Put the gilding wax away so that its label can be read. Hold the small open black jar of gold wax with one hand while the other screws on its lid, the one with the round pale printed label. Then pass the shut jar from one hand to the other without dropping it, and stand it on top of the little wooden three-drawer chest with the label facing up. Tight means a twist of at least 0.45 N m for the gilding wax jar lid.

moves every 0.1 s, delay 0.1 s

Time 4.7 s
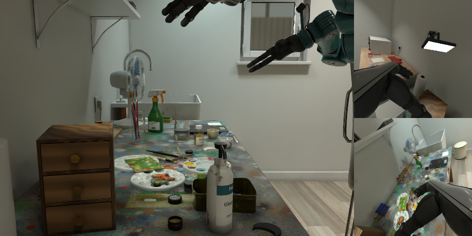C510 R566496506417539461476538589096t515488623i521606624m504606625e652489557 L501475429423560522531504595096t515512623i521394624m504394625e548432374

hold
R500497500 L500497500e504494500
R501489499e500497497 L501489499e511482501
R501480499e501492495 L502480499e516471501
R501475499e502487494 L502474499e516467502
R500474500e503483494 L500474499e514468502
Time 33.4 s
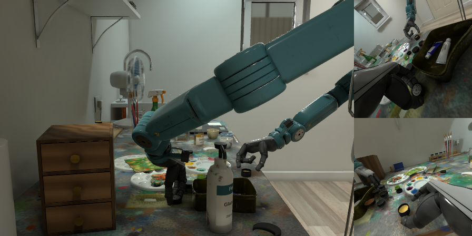C510 R560582503461558428412500548031t515515625i515578626m506544574e660518538 L499585449500600500463500407033t515481624i524431626m506434626e530505382

Lt503468491i498516495m499511495
Lt503467490i497517495m499513495
Li497518495
Lt504468489m500513495
L500498500t504467488i497519494
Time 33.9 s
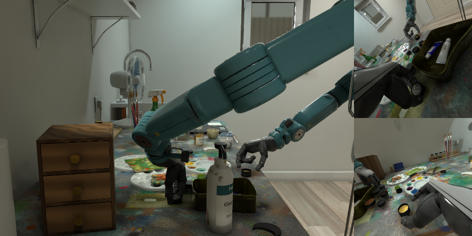C510 R560582503461558428412500548031t515515625i515578626m506544575e660518538 L499585449500600500463500407028t514476624i524432626m506434624e530505382

L500490501m500514495
L500480501t505466487i497520493m500515494
L500467502i497521493
L503459505501499500500t505465486
L512460513504496499500t505464486m499516493
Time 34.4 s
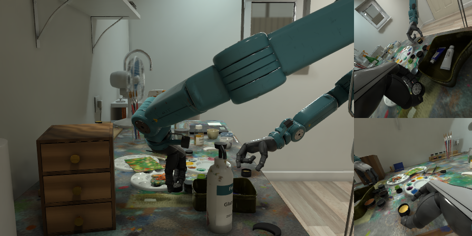C510 R560582503461558428412500548031t515515625i515578626m506544575e660518538 L499574449499600500463500407028t515476624i524432626m507434625e529501379

L523467522506493498500t505462484i497523492m499517492
L533479529508490497500t505460483i497524492m499518492
L538488532510488497500e502495491
L540494533510488497500
L540495533509488498500
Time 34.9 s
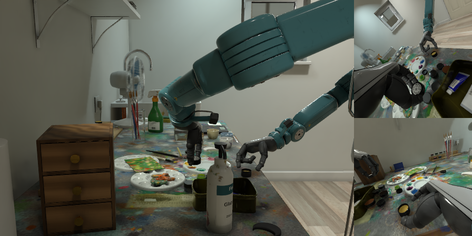C510 R560582503461558428412500548031t515515625i515578626m506544574e660518538 L514562463501599513479513403028t515476624i525432626m506434625e530495372

L541498533506489498500
L542499533502489498500
L543503532497489499500
L543505532493488499500
L540507533491487500500
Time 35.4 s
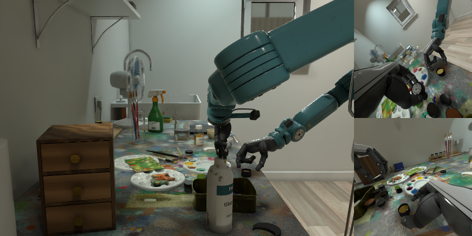C510 R560582502461558428412500548031t515515625i515578626m506544575e660518538 L538562482501599514501514401028t515476624i525432626m506434625e531504381

L539508532491488500500
L534511528492490500500
L528513522494492500500
L521513516495494500500
L514512511497496500500
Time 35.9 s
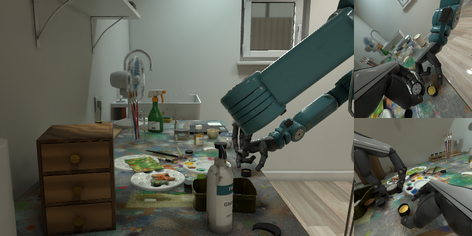C510 R560582503461558428412500548031t515515625i515578626m506544575e660518538 L553567494500600502517502401028t515476624i525432626m506434625e536517398

L507507506
L503503502500499500500
hold
Lt506460483i496525491
hold
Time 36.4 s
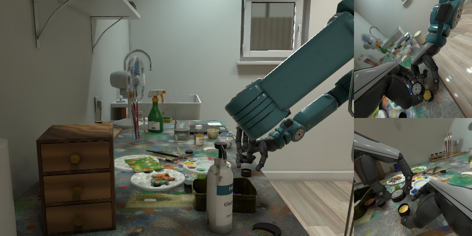C510 R560582503461558428412500548031t515515625i515578626m506544575e660518538 L556570497500600500520500402028t515476624i525432626m506434625e539521403

L499504500499500500500
L499512500498500499500
L499518500497500499500
L499519499498500499500
L499517500499500499500
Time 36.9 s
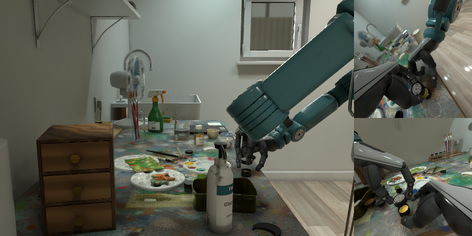C510 R560582503461558428412500548031t515515625i515578626m506544575e660518538 L556575497501600497520497402028t515476624i526432626m506434625e540522404

L499514500
L500510500
L500507500
L500505500
L500505499
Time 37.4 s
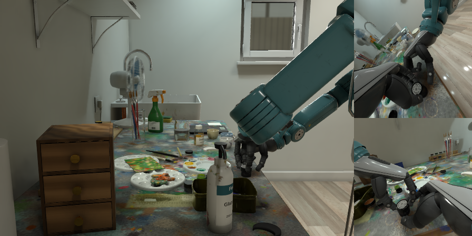C510 R560583503461558428412500548031t515515625i515579626m506544575e660518538 L555581497502600497520496402027t515476624i526432626m506435625e542523404

L500506499t507460482i495525490
Ri501499500 L500506499499500500500
L501506499499503500500
L501505499499508500500
L501505499499513500500
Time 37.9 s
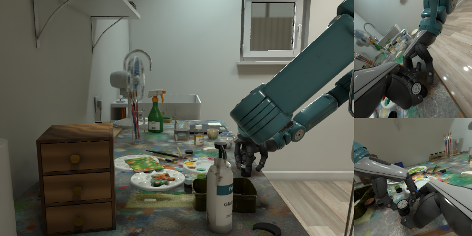C510 R560583503461558428412500548031t515515625i514579626m506544574e659518538 L555581497501600497517497402027t515476624i526432625m506436624e542523404

L501505499499515500500
Ri502500500 L501505499499512499500t506460483m500515493
L501505499499507499500
hold
Ri502502500 Lt502460483i495526490m500513494
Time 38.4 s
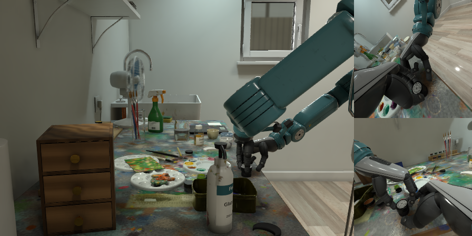C510 R560583503461558429412500548030t515515625i515577625m506544574e660518538 L555581497501600497500497400027t519476624i526432625m505437624e538520405

hold
hold
R498500499 L503502498e498498501
R498503500i502503500 L503498497
R498505500i501503500 L503496498t501460483
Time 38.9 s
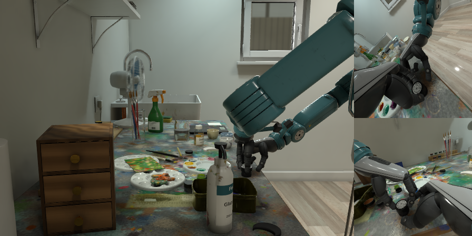C510 R560583503461558428412500548031t515515625i516577625m506544575e660518538 L555581496501600496499496400027t518476624i526432625m505437624e538519405

R500506501 L501495499
Ri499499500
Ri499499500
R500501500i499499500 Lm500516492
hold
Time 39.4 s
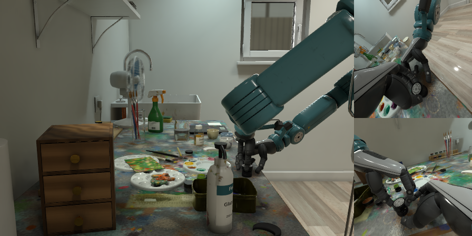C510 R559585503461558428412500548031t515515625i516579625m506544575e658519537 L556580496501600496499496400027t513475624i526432625m505435625e537519405

hold
L501501500501500501500
L501503500502500502500
L501504500t508461484i494526490
L500504500501500501500
L500504500
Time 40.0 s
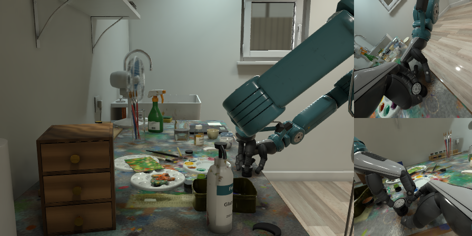C510 R560585503461558428412500548031t515515625i515579625m506544575e658519537 L556580496499600497499497400027t514476624i526432625m505435625e538519404

L500504500
L500504500
L500503500
L500502500t503460483m501515493
hold
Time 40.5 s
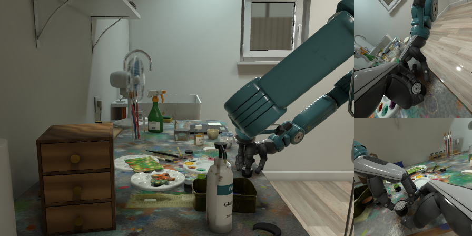C510 R560585503461558428412500548031t515515625i515579625m506544575e658519537 L556582496499600498499498400027t517476624i523431625m505436624e539520404

hold
R500500499 L500501499502500498500m499514494
R499500498 L500500497506500497500
R498501495 L498499496510500495500
R497501493 L497499495512500493500
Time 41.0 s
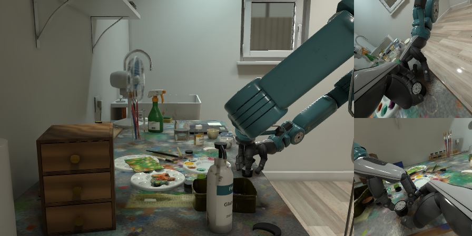C510 R559585503461558428412500548031t515515625i515579625m506544575e658519537 L556582496501600502499502400027t516476624i524432626m506436624e539520402

R497501492 L496499495513500492500
R496500491 L497499495514500492500
R496501490 L497499495512500494500
R497501490500500499500 L498500496510500495500
R498501494 L499500498506500496500
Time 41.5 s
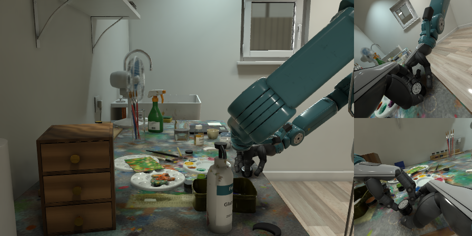C510 R558586498461558428412500548031t515515625i515579625m506544575e657522534 L555582494514596526501526403027t516476624i524432626m506436624e538519390

R498500496 L499500499503500498500
L499500500502500499500
Lt503460483
L500500500
hold
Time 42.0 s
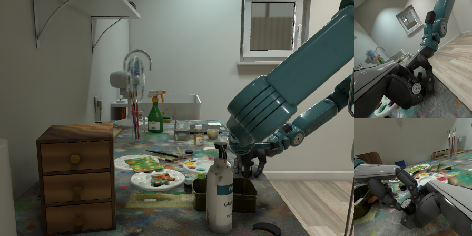C510 R557586496461558429412501548031t515515625i515579625m506544575e657522533 L555582494517594531502531405027t516476624i524432625m506436624e538519390

hold
Rt500505499i500495500
hold
Rt500505500
Rt500504500i500496500
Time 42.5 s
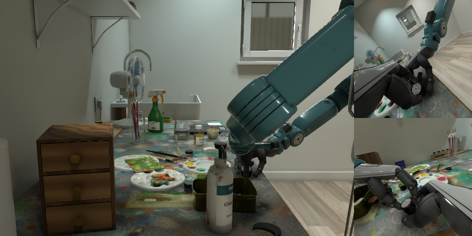C510 R557586496461558428412501548025t515519624i515574625m506544574e657522533 L555582494517594531502531405027t514476624i524432625m506435625e538519390

Ri500496500
Rt500504500i500496500
Ri500496500
Rt500503500i500496500
Rt500504500i500495500
